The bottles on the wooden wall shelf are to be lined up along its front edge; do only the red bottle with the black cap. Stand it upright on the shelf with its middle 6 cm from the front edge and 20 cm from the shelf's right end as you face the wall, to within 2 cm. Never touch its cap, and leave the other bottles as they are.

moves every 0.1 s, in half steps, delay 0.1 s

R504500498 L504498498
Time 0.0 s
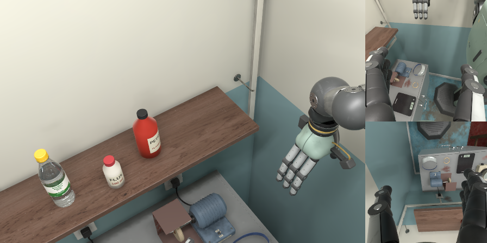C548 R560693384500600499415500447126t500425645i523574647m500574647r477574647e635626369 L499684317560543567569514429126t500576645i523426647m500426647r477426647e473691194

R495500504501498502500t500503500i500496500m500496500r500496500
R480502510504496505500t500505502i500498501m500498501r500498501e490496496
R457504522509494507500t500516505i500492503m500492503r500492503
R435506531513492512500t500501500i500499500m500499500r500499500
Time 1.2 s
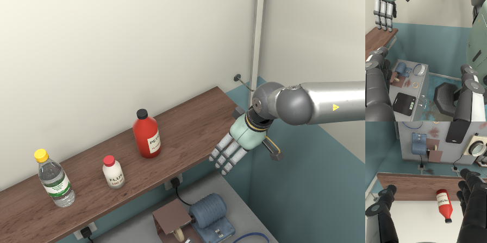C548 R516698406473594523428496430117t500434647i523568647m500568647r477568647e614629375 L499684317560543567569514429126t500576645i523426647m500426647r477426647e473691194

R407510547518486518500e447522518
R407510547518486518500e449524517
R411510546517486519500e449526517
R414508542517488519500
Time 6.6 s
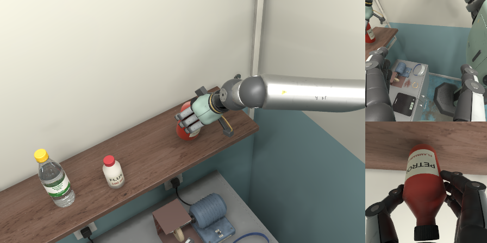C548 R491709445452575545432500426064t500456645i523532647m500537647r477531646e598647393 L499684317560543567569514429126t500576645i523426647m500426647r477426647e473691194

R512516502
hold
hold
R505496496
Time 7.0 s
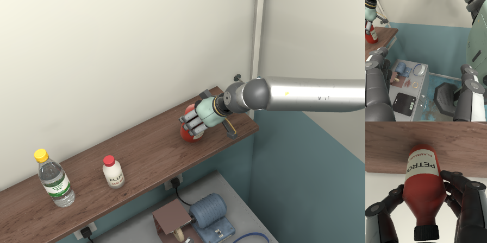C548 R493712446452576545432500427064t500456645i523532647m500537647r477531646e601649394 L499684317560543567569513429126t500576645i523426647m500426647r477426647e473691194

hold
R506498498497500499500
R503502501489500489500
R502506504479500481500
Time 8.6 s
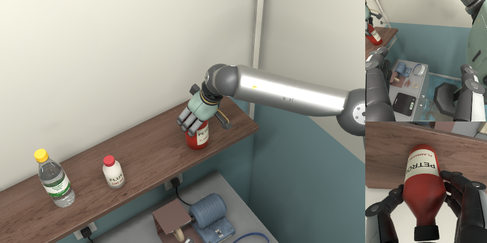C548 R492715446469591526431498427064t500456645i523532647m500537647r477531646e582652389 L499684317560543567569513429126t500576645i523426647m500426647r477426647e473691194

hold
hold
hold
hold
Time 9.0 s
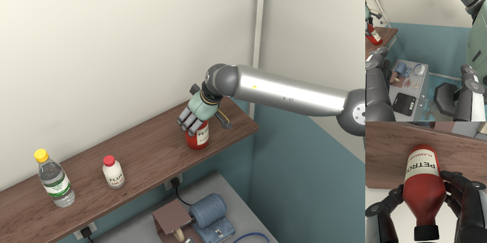C548 R492715446469592526432498427064t500456645i523532647m500537647r477531646e582652389 L499684317560543567569513429126t500576645i523426647m500426647r477426647e473691194

hold
R506498498t500533493i500483496m500477495r500485497
Rt500515499i500492499m500489499r500493499
Rt500499500i500500501m500500501r500500501
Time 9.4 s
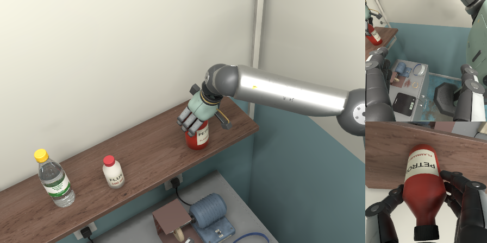C548 R492715446469591526432498427064t500456645i523532647m500537647r477531646e582652389 L499684317560543567569514429126t500576645i523426647m500426647r477426647e473691194

Ri500501500m500501500r500501500
hold
Rt500500499i500501499m500501499r500501499
Rt500499500i500502500m500501500r500502500
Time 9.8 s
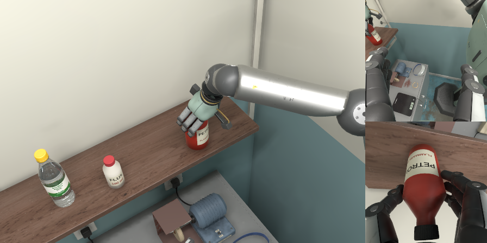C548 R492715446469591526432498427068t500453645i523534647m500539647r477533647e582652389 L499684317560543567569514429126t500576645i523426647m500426647r477426647e473691194

Rt500495500i500507500m500506500r500507500
Rt500491501i500514500m500509500r500514500
Rt500489500i500516500m500511500r500517500
Rt500489500i500515500m500512500r500516500
Rt500493500
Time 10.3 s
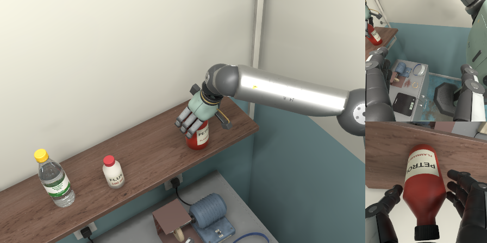C548 R493715446469591526432498427086t500445645i523548647m500549647r477547647e582652389 L499684317560543567569514429126t500576645i523426647m500426647r477426647e473691194

Rt500497500
Rt500501500
Rt500502500
R510494494t500502500
R518488486
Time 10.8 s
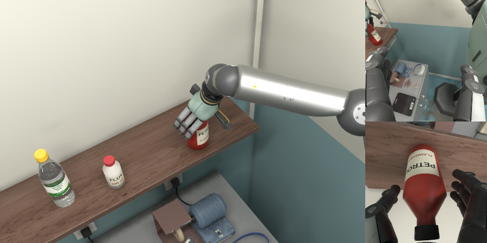C548 R492715446469591526432498427096t500441645i523555647m500555647r477554647e582652389 L499684317560543567569514429126t500576645i523426647m500426647r477426647e473691194

R529476477t500501500
R542464465
R553456456
R561450449
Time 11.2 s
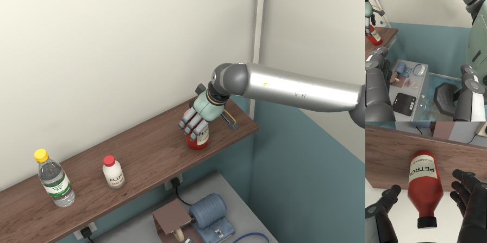C548 R497711442469591526431498427095t500443645i523555647m500555647r477554647e590648389 L499684317560543567569513429126t500576645i523426647m500426647r477426647e473691194

R563448444
R561448444e561464481
R556454451
R550460458
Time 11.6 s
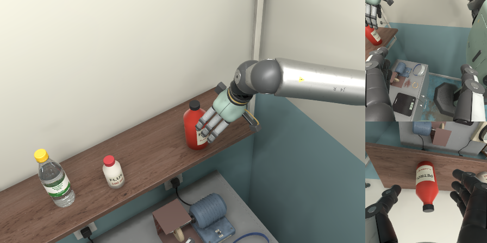C548 R510700430469591526431498427095t500443645i523555647m500555647r477554647e605640387 L499684317560543567569514429126t500576645i523426647m500426647r477426647e473691194

R538470467
R526480479
R515488489
hold
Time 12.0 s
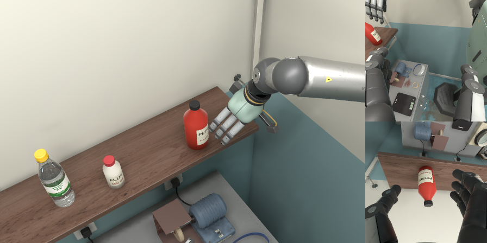C548 R518693423469591526432497427095t500443645i523555647m500555647r477554647e613636384 L499684317560543567569514429126t500576645i523426647m500426647r477426647e473691194

hold
hold
hold
hold
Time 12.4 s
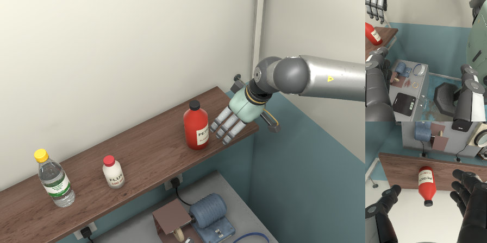C548 R518693423469592526431497427095t500443645i523555647m500555647r477554647e613636384 L499684317560543567569513429126t500576645i523426647m500426647r477426647e473691194

hold
hold
hold
hold
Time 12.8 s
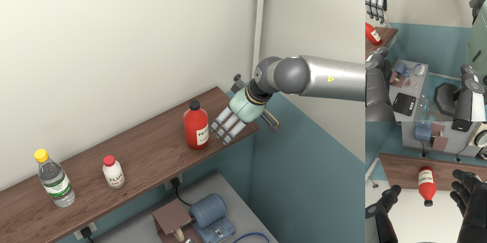C548 R518693423469592526431497427095t500443645i523555647m500555647r477554647e613636384 L499684317560543567569514429126t500576645i523426647m500426647r477426647e473691194

hold
hold
hold
hold
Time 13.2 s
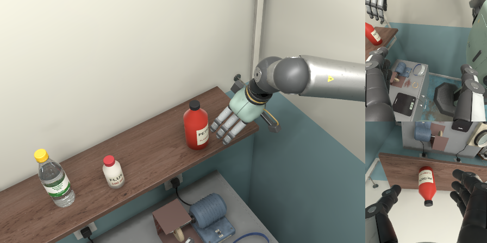C548 R518693423469592526431497427095t500443645i523555647m500555647r477554647e613636384 L499684317560543567569514429126t500576645i523426647m500426647r477426647e473691194

done
